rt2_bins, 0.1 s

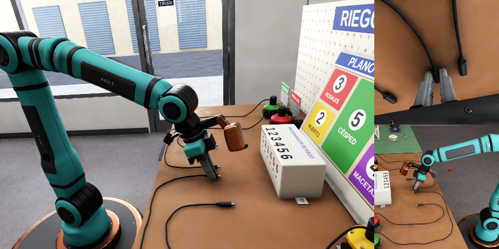R 580 -196 17, 34 -7 -94, 22 98 0, 12. Camera 531 -771 425, -1 92 -40, 100 -2 -8

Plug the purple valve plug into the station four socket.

0 134 128 134 128 128 128 254
